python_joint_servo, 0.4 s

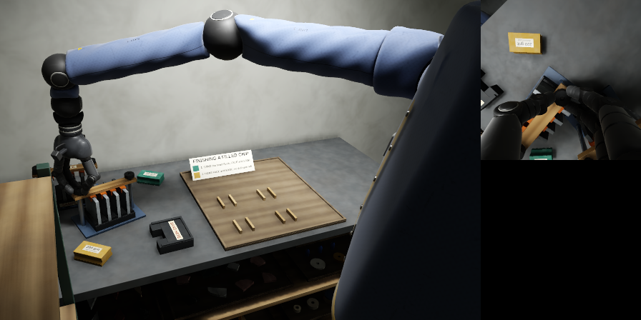R joints 91 9 -110 51 -74 13 121, 994 -69 996, 1 1 -100, 98 22 1, 17, tips 0 -21 175, 15 18 177, -15 19 177. Torso joints 861. Camera 97 611 1654, 41 -78 -46, -87 -49 5
arm.servo_j([1.583, 0.165, -1.924, 0.896, -1.286, 0.221, 2.112])
arm.gripper.move(0.017)
arm.move_thumb(0.000, -0.021, 0.175)
arm.move_index(0.015, 0.018, 0.177)
arm.move_middle(-0.015, 0.019, 0.177)
torso.move(0.861)

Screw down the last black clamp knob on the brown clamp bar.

arm.servo_j([1.610, 0.162, -1.949, 0.906, -1.286, 0.256, 2.266])
arm.gripper.move(0.003)
arm.move_thumb(0.000, 0.004, 0.163)
arm.move_index(0.015, -0.003, 0.168)
arm.move_middle(-0.015, -0.003, 0.168)
torso.move(0.847)
